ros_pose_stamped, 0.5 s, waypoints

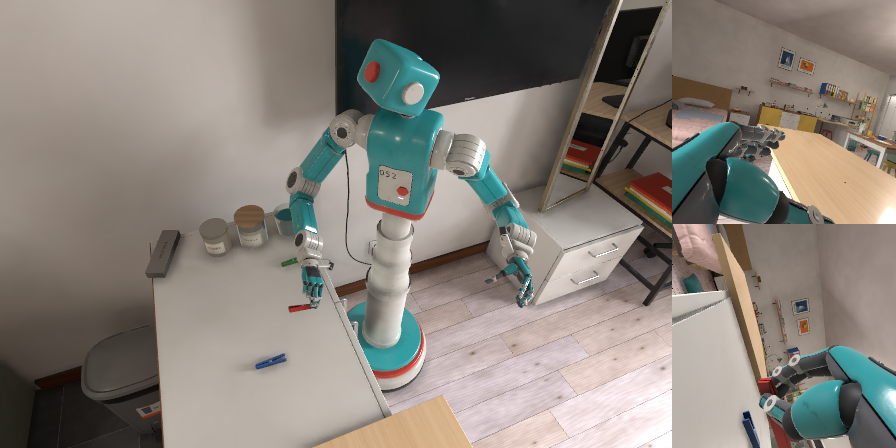R 406 -86 57, 70 12 -71, 49 64 59, 3, tips 12 25 81, 16 37 83, 5 38 81, -7 28 37, -15 27 34. L 308 312 216, 85 -48 -23, -53 -79 -30, 63, tips 10 8 81, 14 -69 82, 3 -70 83, -8 -70 80, -19 -69 68. Camera 906 210 899, -65 -30 -70, -41 91 -1
right_pose: {position: {x: 0.4062, y: -0.0857, z: 0.0574}, orientation: {x: 0.367, y: 0.848, z: 0.210, w: 0.319}}
right_gripper: {position: 0.0029}
right_thumb: {thumb_x: 0.0118, thumb_y: 0.0247, thumb_z: 0.0808}
right_index: {index_x: 0.0162, index_y: 0.0375, index_z: 0.0826}
right_middle: {middle_x: 0.0049, middle_y: 0.0375, middle_z: 0.0814}
right_ring: {ring_x: -0.0066, ring_y: 0.0279, ring_z: 0.0374}
right_little: {little_x: -0.0147, little_y: 0.0270, little_z: 0.0340}
left_pose: {position: {x: 0.3080, y: 0.3122, z: 0.2165}, orientation: {x: 0.717, y: -0.317, z: 0.619, w: 0.061}}
left_gripper: {position: 0.0634}
left_thumb: {thumb_x: 0.0099, thumb_y: 0.0076, thumb_z: 0.0813}
left_index: {index_x: 0.0139, index_y: -0.0694, index_z: 0.0821}
left_middle: {middle_x: 0.0026, middle_y: -0.0697, middle_z: 0.0827}
left_ring: {ring_x: -0.0083, ring_y: -0.0702, ring_z: 0.0802}
left_little: {little_x: -0.0186, little_y: -0.0686, little_z: 0.0676}

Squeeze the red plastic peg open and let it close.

right_pose: {position: {x: 0.4070, y: -0.0848, z: 0.0485}, orientation: {x: 0.386, y: 0.889, z: 0.110, w: 0.221}}
right_gripper: {position: 0.0000}
right_thumb: {thumb_x: 0.0104, thumb_y: 0.0291, thumb_z: 0.0793}
right_index: {index_x: 0.0151, index_y: 0.0348, index_z: 0.0814}
right_middle: {middle_x: 0.0039, middle_y: 0.0351, middle_z: 0.0798}
right_ring: {ring_x: -0.0066, ring_y: 0.0289, ring_z: 0.0364}
right_little: {little_x: -0.0139, little_y: 0.0271, little_z: 0.0347}
left_pose: {position: {x: 0.3082, y: 0.3121, z: 0.2165}, orientation: {x: 0.716, y: -0.317, z: 0.619, w: 0.061}}
